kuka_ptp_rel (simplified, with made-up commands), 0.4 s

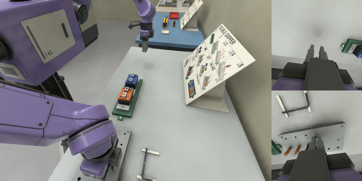R joints 140 41 14 110 -45 -57 45, 468 -315 61, 0 0 -100, 4 -100 0, 8. L joints 160 26 -5 119 -21 -49 25, 429 342 122, 0 0 -100, 0 -100 0, 21. Torso joints 772. Base. Camera 580 -408 471, -20 71 -68, 96 27 0

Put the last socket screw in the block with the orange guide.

R: PTP_REL {A1 7.63, A2 1.01, A3 0.34, A4 0.57, A5 6.25, A6 -8.42, A7 0.50}
R: GRIP(0.4)
L: PTP_REL {A1 0.03, A2 0.01, A3 0.04, A4 -0.09, A5 0.10, A6 -0.17, A7 0.01}
